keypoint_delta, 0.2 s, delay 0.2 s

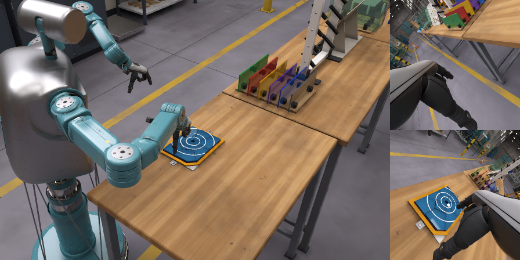R -25 891 1082, 0 100 0, 39 0 92, 71, tips 15 -12 123, 15 106 124, 6 43 73. L -230 925 1516, 0 100 0, -77 0 -64, 72, tips 15 12 123, 15 -105 124, 6 -44 74. Base. Camera 1028, 2 61 79, 100 -3 0

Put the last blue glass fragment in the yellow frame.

R476495419497500495501501503t500500500i500500500m500500501 L500500500497500497503500503t500500500i500500500m500500500 B500500500
